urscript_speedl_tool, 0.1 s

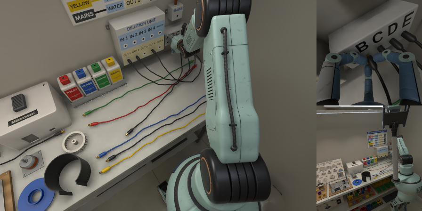R 93 570 811, -20 46 86, 74 65 -17, 18, tips 0 -13 128, 16 8 131, -17 8 132. Base. Head -32 58. Camera 695, 0 85 53, 100 0 0

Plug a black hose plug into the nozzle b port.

speedl(in_tool([-0.008, 0.023, -0.031, 0.65, 0.10, -0.16]), a=5)
rq_move(219)
set_thumb([0.000, 0.000, 0.000])
set_index([0.000, 0.000, 0.000])
set_middle([0.000, 0.000, 0.000])
set_base([0.000, 0.000, 0.00])
set_head([0.00, 0.00])
